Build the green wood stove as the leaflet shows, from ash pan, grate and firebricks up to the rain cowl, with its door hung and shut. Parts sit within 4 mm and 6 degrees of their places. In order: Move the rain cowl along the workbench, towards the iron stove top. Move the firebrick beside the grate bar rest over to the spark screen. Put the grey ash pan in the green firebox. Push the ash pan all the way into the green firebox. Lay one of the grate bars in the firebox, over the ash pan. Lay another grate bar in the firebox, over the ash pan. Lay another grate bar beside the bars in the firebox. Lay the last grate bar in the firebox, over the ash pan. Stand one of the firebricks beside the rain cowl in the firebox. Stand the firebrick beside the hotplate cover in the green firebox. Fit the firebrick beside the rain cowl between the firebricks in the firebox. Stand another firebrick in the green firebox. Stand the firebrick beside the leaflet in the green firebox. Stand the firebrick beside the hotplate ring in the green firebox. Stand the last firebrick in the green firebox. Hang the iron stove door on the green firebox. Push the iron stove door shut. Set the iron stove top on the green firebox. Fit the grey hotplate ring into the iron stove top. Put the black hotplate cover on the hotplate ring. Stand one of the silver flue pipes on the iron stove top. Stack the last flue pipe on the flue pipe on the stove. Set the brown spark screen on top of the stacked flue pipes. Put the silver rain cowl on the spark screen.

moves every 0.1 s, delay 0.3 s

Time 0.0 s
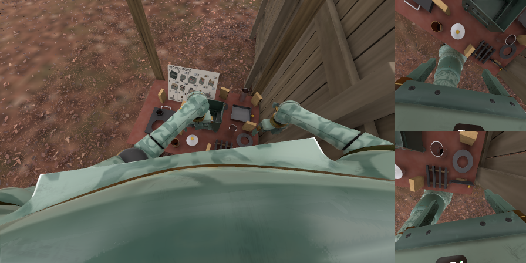C567 R595664320500600501599499514110e625577262 L503653320500600500599500515110e455598266 E492567

hold
L499499501
L498497504501501500500
L496493511503503500500e492496508
L493488518505505500500e486493515
L490483524507507500500e481490519
L486478529508509500500e476486523
L483473533509511501500e471481527
L479468535510512501500e467475530
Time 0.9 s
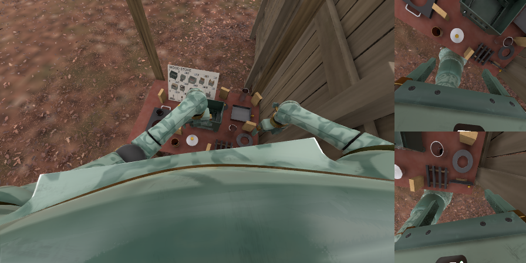C567 R595664320500600501599500514110e625577262 L501650324500600505599500511110e452597270 E492567

L474465535510513502500e463469531
L469461534509513504500e460461531
L465459531508513505500e459455529
L460457527506512505500e457448525
R500499499 L454456523505511506500e455443519
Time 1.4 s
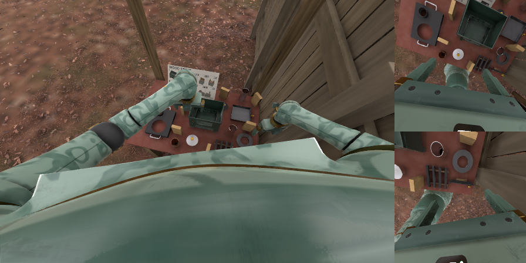C567 R595664320500600501599500514110e625577262 L491635341500598522599502490110e436585284 E492567

L450454518503510506500e456439512
L446453512502507506500e457437504
L445453506501504504500e459437496
L445454499499503503500e461439488
L447455494e463442481
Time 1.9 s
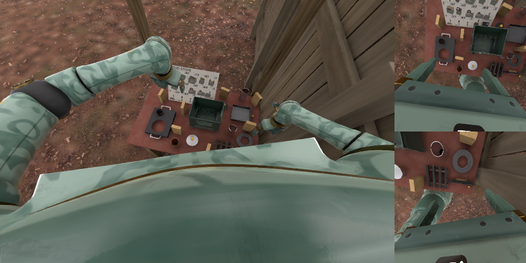C567 R595664320500600501599500514110e625577262 L469612354496594533594515470110e413557295 E492567

L450457489498499499500e467446474
L455460485498497497500e470454470
L462464482499496496500e475462469
L468467482499496495500e478467468
L474474482499496494500e482475469
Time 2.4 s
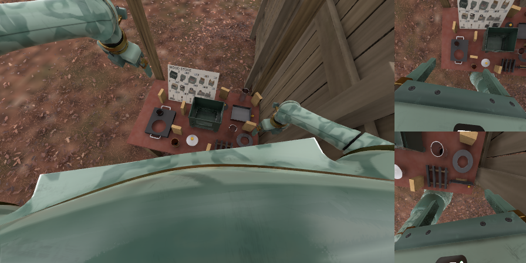C567 R596664320500600501599500514110e625577262 L441588353494594533592518466110e392526287 E492567

L481477483499497493500e485480471
L486481484500498493500e487487474
L490485487500498494500e490491479
L493489490500498495500e494494485
L496493494500499497500e496496490
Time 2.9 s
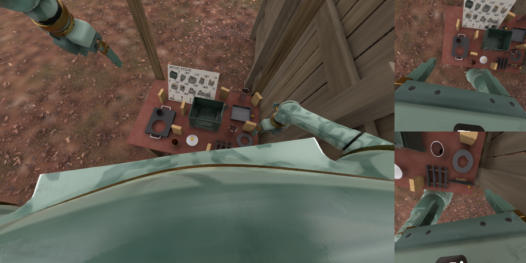C567 R595664320500600501599500514110e625577262 L426573344502595533596508472110e381510270 E492567

hold
hold
hold
R491493500500499500497 L500499499
R480484500500499500491 L500499499
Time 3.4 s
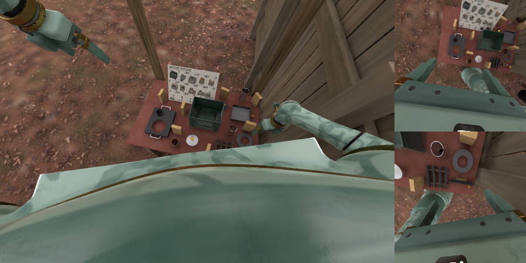C567 R596664320500600501599499514110e625577262 L423568339509594533597500474110e377508262 E492567

R469476501500498500500
R462471501500497500494
R458468501500497500500
R457467501499498500494
R457467501499497500500
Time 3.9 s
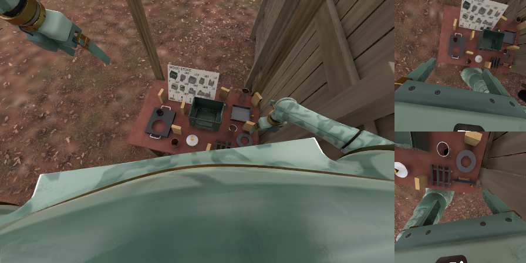C567 R588658320500600501599499516101e625577263 L423567339509594533597500474110e377508263 E492567

R457467501500497500494
R457467501500497500500
R457467501499497501494
R457467501499497501500
R457467501499497500494
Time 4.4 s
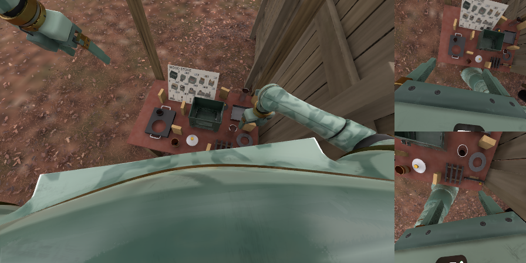C567 R567643321501600501598499521083e619580272 L423568339509594533597500474110e377508262 E492567

R457467501
R457467501500497500494e469494537
R457467501500497500500e468489537
R458468501499497500494e467483538
R458467501499497501500e465478537
